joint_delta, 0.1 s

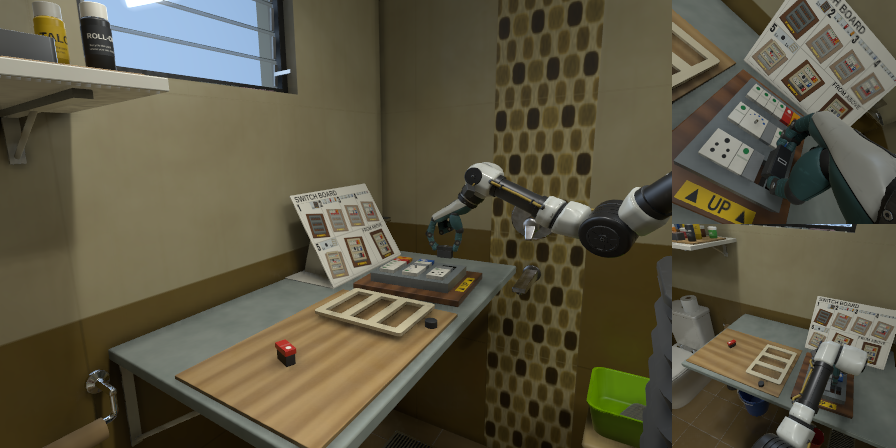R joints 39 25 76 27 -78 -8, 609 -408 115, 0 0 -100, 100 4 0, 39, tips 15 19 124, 23 73 125, 6 73 125, -10 42 56, -22 42 51. Torso joints 365. Base. Camera 209 653 393, 58 -79 -18, -81 -59 -4

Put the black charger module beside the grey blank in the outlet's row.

R501498500497499500485t502524494i499486497m500488497r500500500l501499500 B501499494
